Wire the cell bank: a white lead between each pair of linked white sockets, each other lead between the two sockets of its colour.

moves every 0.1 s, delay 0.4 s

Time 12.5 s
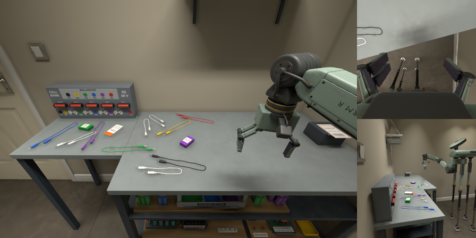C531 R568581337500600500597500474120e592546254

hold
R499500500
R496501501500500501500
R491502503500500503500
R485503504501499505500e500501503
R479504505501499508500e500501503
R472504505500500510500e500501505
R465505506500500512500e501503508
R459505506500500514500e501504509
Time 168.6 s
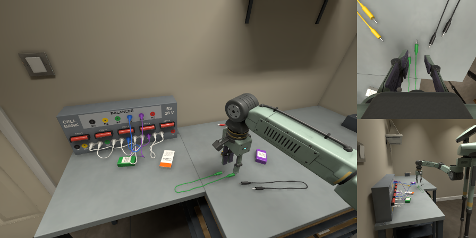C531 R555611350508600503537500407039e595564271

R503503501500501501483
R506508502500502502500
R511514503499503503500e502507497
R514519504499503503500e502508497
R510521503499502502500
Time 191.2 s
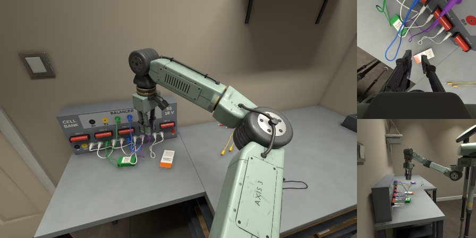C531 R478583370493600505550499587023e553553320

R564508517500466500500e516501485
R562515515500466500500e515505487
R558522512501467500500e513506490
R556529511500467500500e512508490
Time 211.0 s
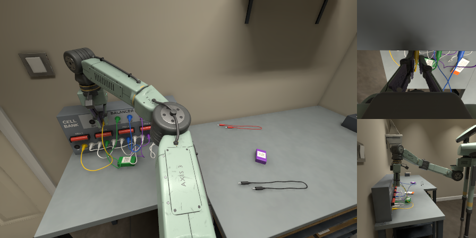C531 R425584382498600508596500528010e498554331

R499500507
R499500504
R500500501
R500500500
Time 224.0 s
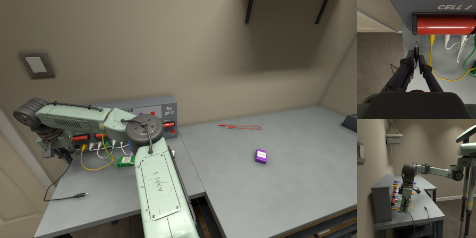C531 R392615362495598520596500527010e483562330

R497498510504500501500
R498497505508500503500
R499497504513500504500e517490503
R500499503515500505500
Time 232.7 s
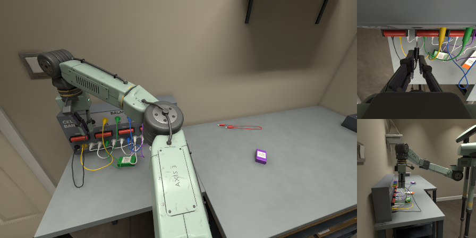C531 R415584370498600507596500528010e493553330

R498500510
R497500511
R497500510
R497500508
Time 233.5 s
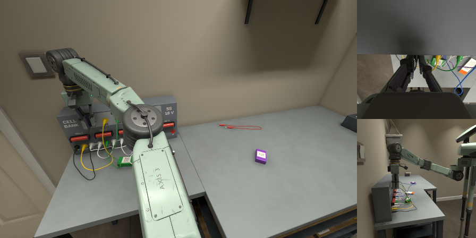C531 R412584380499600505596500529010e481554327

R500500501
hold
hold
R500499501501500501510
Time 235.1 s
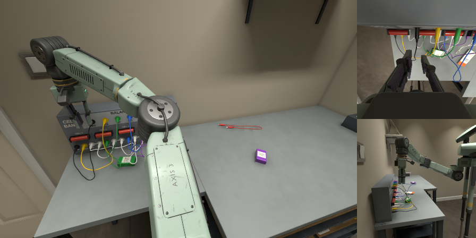C531 R416575367498600508596500529022e493548328

hold
hold
B501497501
B503493504
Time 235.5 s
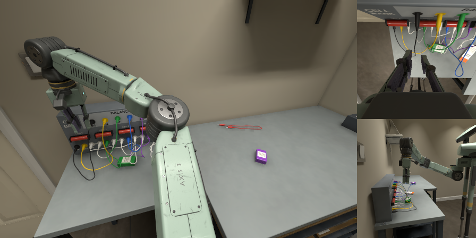C531 R417575362498600507596500528022e497548329

B504487506
B506482509
B508477511
B510473513
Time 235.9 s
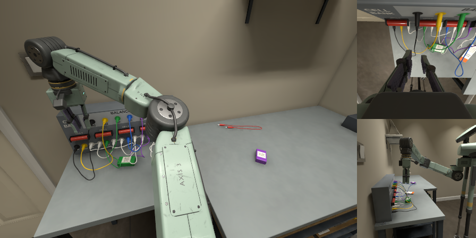C531 R417575362498600507596500529022e497548329

B511468515
B513465517
B514462519
B514461520
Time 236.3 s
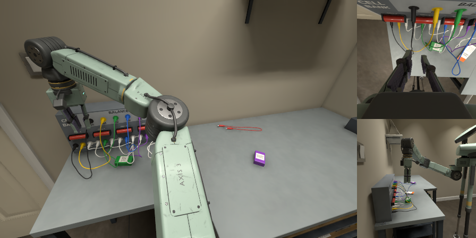C531 R417575362498600507596500529022e497548329

B515459520
B516457521
B516456521
B515458521
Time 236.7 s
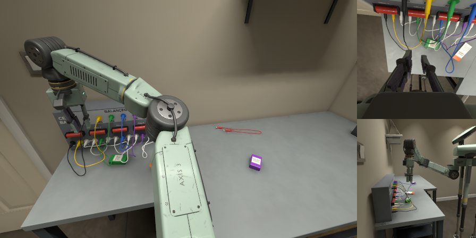C531 R417575362498600507596500529022e497548329

B515459521
B514460520
B513462518
R500500500 B513465517
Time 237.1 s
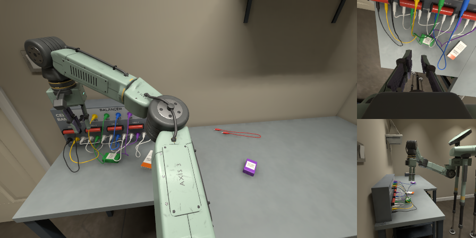C531 R417575362498600507596500529022e497548329

B512468516
B510472514
B508476512
B507481509
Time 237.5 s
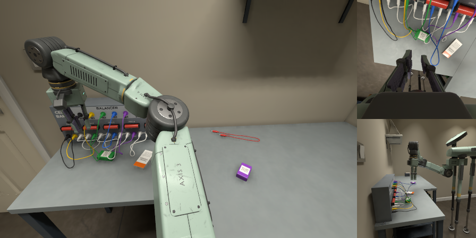C531 R417575362498600507596500529022e496548329

B505486507
B503491504
hold
hold
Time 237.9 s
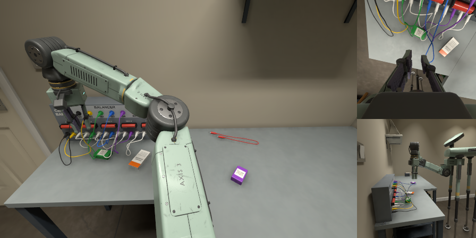C531 R417575362498600507596500529022e496548329

hold
hold
hold
R506501502503498502500
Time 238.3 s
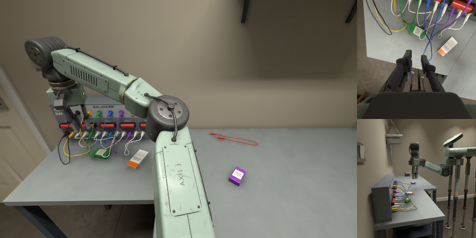C531 R417575362498600507596500529022e497548329

R514503505505495503500
R529506509503492502500
R541509513500488500500
R552511516498484498500e544511503
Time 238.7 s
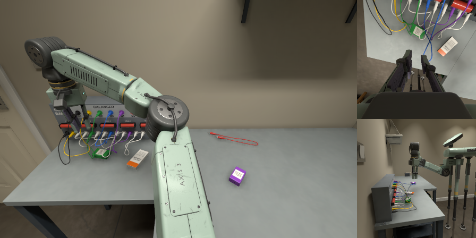C531 R418575362497600508595500530022e499549329

R558512517497482497500e545511500
R562512518498482498500e550504494
R560513518498483499500e549502490
R562513519499485499500e546506490
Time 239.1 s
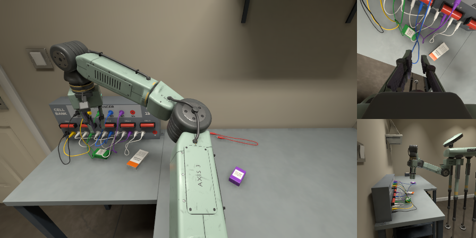C531 R431578367494599510591501542022e510551331

R562513518500486499500e544510489
R561513518500489500500e542503484
R560513518500491500500e537501483
R560512518500492499500e532506485
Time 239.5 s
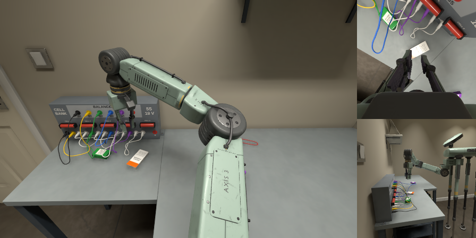C531 R457583375494600506577500564022e531554329

R560512518500492500500e529511487
R561513519500492500500e526513488
R562513519500492500500e523512488
R561513519500492499500e519508488
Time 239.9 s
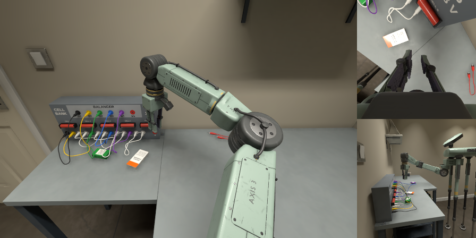C531 R483589383493600505565500576022e549556323

R562513518500492499500
R560512518501492499500
R560513518501492500500
R560513518500492500500e505505496
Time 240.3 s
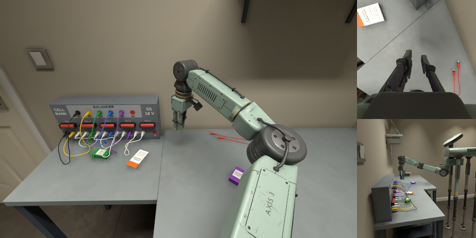C531 R512595392492600504555501584022e563562317

R560513518500493499516e500502500
R558511518501493499500e496502503
R554512517501493499500e491502508
R541513513501494499500
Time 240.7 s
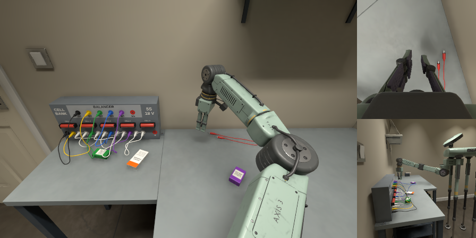C531 R538601400491600503544501590022e567566315

R527514509501496499500
R514514506
R504512503
R500507501
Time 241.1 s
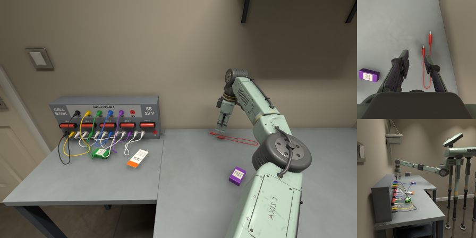C531 R559605406491600503536501593038e565567316

hold
hold
hold
hold
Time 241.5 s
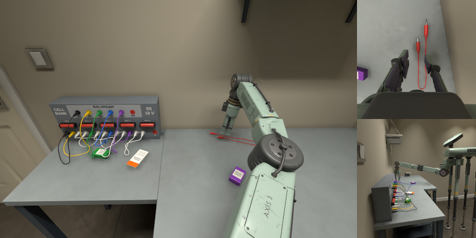C531 R565611408492600503534500594038e563570318

hold
R499500501
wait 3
R499507501500499500484
R497515502500498500500
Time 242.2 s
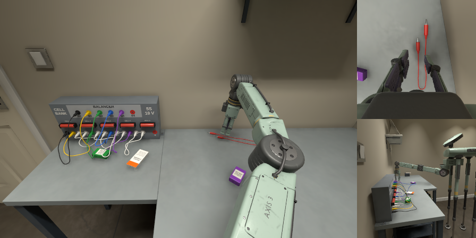C531 R564611408492600503534500594038e563570318

R496523503500497500500
R497526503500497500500
R499523502
R499517501
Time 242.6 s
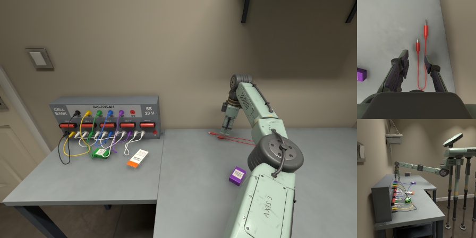C531 R564612409492600503533500594037e563570318

R500509500
hold
hold
R500501500500500500478
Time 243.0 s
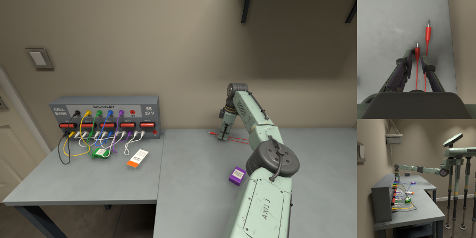C531 R563623410492600503530500595022e564577319

hold
hold
hold
hold
hold
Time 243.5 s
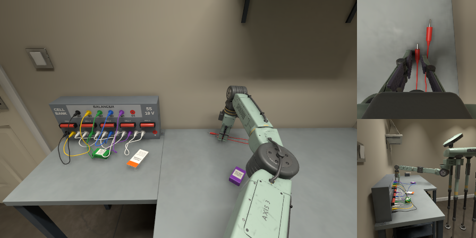C531 R563624410492600503530500595021e564577319

hold
hold
hold
hold
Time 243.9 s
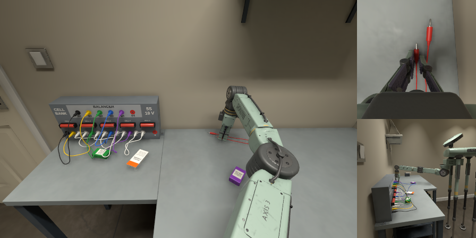C531 R563624410492600503530500595011e564577319

R500494500
R499486500e498489501
R495473499
R488463496
R474460491
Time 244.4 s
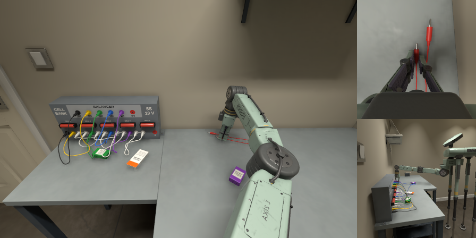C531 R563624410492600503530500595010e564577319

R462461486
R454462481499501500500e505482491
R453466477499504501500e506483490
R452473469499508502500e512481484
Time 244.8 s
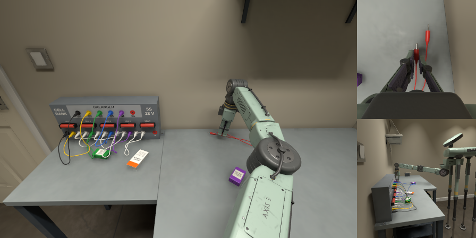C531 R559612409492600503530499595010e564570318

R453481462500512502500e517482479
R456491457500515502500e519490478
R457497454500517503500e518496480
R457500452500519503500e516494480
